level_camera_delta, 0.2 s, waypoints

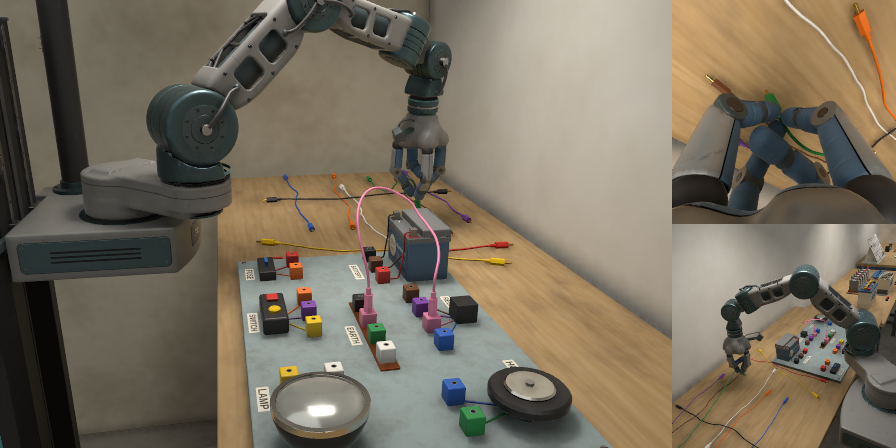R 167 318 1177, -2 100 10, -20 -10 98, 0, tips 0 -20 158, 10 0 157, 0 -23 109, -10 0 158. Base. Camera 1247, 0 32 95, 100 -1 0

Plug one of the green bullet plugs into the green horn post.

R504468501498506499500t500501500i497500498m500500501r502500498 B500500500
